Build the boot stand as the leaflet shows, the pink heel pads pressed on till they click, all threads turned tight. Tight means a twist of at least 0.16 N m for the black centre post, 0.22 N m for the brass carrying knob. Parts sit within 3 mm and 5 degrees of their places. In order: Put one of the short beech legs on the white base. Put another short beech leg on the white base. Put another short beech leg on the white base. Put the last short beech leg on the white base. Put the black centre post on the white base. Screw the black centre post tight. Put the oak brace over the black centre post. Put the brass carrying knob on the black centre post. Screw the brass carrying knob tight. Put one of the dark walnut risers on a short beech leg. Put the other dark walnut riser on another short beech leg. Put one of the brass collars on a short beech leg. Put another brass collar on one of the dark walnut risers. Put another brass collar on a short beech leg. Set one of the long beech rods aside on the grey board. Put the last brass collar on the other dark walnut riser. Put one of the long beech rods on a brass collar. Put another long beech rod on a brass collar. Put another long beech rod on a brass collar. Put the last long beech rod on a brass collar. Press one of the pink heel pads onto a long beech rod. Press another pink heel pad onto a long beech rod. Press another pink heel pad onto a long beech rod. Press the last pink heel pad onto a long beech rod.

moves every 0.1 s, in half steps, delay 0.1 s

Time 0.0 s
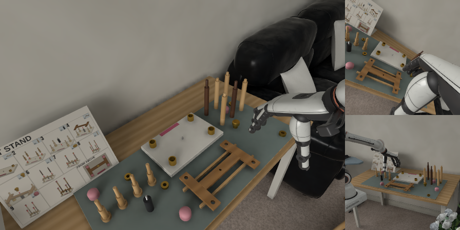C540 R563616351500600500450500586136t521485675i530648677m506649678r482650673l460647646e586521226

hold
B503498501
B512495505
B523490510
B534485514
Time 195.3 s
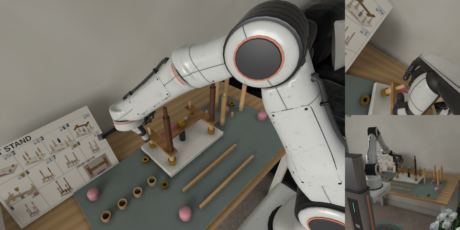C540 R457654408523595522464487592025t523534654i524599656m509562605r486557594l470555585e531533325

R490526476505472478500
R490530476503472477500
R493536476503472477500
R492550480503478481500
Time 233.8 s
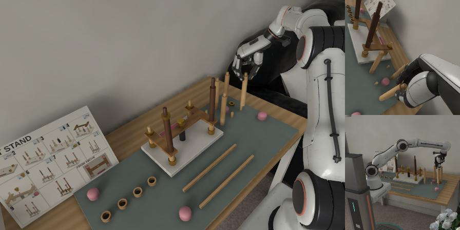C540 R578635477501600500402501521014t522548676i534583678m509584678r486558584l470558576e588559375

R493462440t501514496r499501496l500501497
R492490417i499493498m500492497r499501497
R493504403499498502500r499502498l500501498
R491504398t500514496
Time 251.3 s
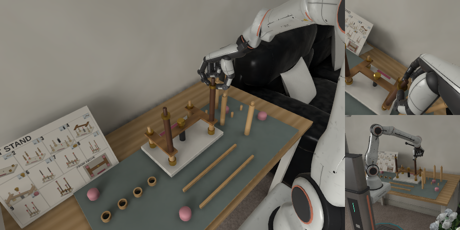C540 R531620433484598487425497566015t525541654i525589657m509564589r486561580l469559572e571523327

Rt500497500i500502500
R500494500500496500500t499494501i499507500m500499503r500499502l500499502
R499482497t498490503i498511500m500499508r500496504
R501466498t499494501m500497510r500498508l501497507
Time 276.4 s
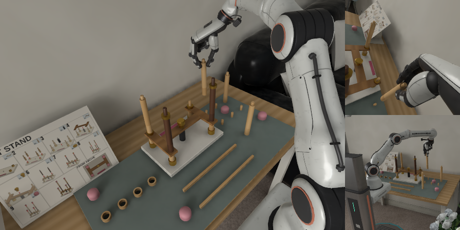C540 R523610469501600501401500516014t521549676i533585678m508585678r486560580l469559573e566545365

R435438447499496502500
R440448450499496502500
R450466458499496502500
R468494471
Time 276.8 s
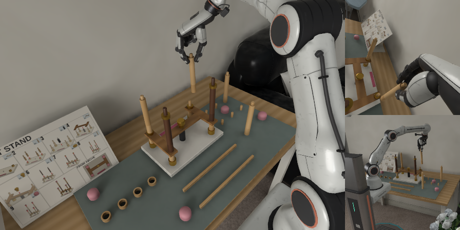C540 R511600460500600502401500513014t521549676i533585678m508585678r486560580l469559573e563540359

R484516487
R497520496
R501510498
R503504499500500500500
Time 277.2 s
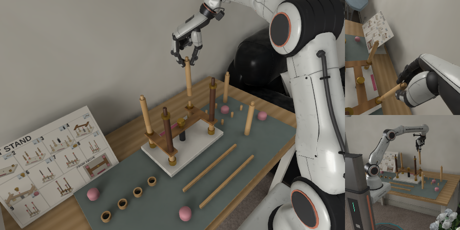C540 R507602458500600501401500513014t521549676i533585678m508585678r486560580l469559573e561538356

R503504499
R501506498
R501504498
R501502498
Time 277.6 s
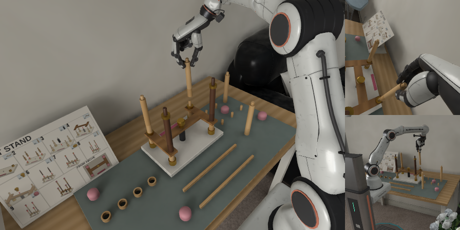C540 R507604458500600501401500513014t521549676i533585678m508585678r486560580l469559573e561539357

hold
R500498496
hold
R499500497
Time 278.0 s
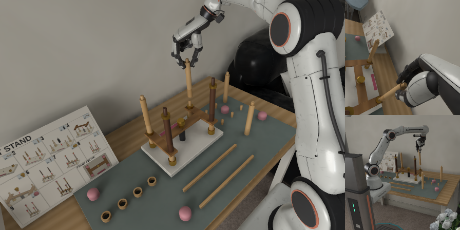C540 R507604458500600501401500513014t521549676i533585678m508585678r486560580l469559573e561538356

R497512496
R496524495
R498526495
R500522496
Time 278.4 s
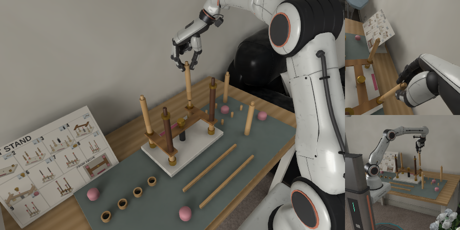C540 R507609457500600501401500513014t521549676i533585678m508585678r486560580l469559573e561538357

R501516498
R501512498
hold
R501500498
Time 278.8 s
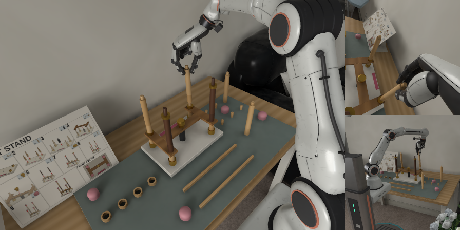C540 R507612457500600501401500513014t521549676i533585678m508585678r486560580l469559573e561539357

hold
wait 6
R504504500499500502500
R508510502498500504500
R511516501497500505500
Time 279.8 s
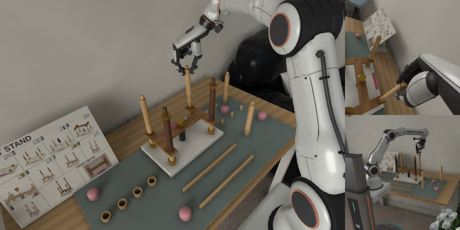C540 R507613458499600500401499513014t521549676i533585678m508585678r486560580l469559573e562539357

R509520500497500505500
R504520500
R501518498
R499510497
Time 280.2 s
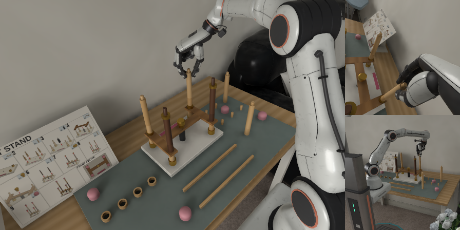C540 R508617458496600499401497513014t521549676i533585678m508585678r486560580l469559573e562540359

hold
R501500498
hold
Rt501510497i499494498m500495498
R501500498500502500500t500503499i500498499m500498499
Rt500499500i500501500m500501500
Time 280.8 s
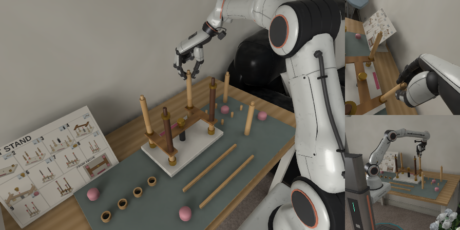C540 R508618458496600499401497513015t521549676i534585678m508585677r486560580l469559573e562540359

R502500496500504500500t500499500i500502500
R502498496t500499500i500502500m500502500
R501482498502502501500t500498500i500502500m500503500
R501462498t500494500i500506500m500506500r500499502l500499502
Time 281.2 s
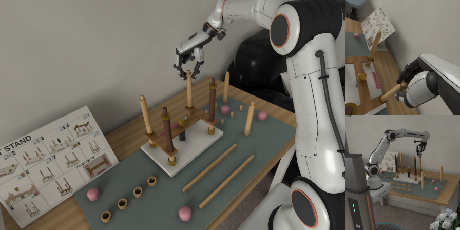C540 R508618458496600499401497515019t521547676i534587678m508587678r486560580l469559573e562540358

R501438498t500489500i500510500m500511500r500498506l500498505
R503426499500502500500t500490500i500509500r500499505l500498504
R520438513499506497500r500498509l502496505
R539460530499510497500l502497505
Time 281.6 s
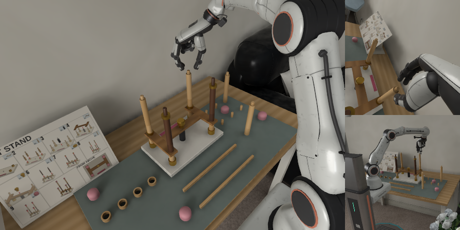C540 R510603460497600499402497518041t521536676i534598678m508598678r486558587l469556578e563539357

R558498544500514500500r500499506
R571530554500518500500l500500502
R576544556501520498500r500500502l500501502
R574544557501520498500
